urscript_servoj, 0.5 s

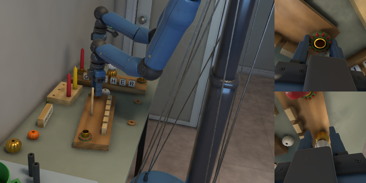R joints 10 14 93 0 -108 -10, 513 -292 152, 0 0 -100, 0 -100 0, 41. L joints -34 13 80 0 -93 71, 443 -33 69, 0 0 -100, 60 -80 0, 48. Torso joints 792. Base. Camera 61 1308 803, 12 -88 -46, -98 -19 11
servoj([0.1752, 0.2518, 1.6289, 0.0013, -1.8830, -0.1770]) # right
rq_move(142) # right
servoj([-0.6014, 0.2335, 1.3930, -0.0001, -1.6214, 1.2397]) # left
rq_move(124) # left
set_torso([0.792])
set_base([0.000, 0.000, 0.0000])

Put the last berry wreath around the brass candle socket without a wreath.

servoj([-0.6014, 0.2396, 1.3259, -0.0003, -1.5616, 1.2398]) # left
rq_move(137) # left
set_base([0.000, 0.000, -0.0003])
